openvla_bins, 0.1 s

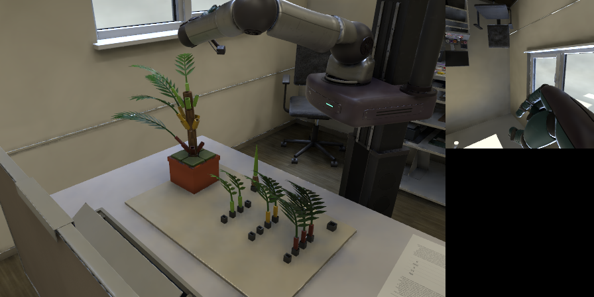R 34 -499 1206, 66 -75 8, -10 1 99, 10, tips 15 29 125, 15 64 125, 7 43 74, -10 40 66, -22 39 60. Base. Camera 673, -1 -89 -45

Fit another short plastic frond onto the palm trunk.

127 132 126 128 131 123 27 128 128 128 128 128 128 128 128 128 128 128 128 128 128 128 128 128 128
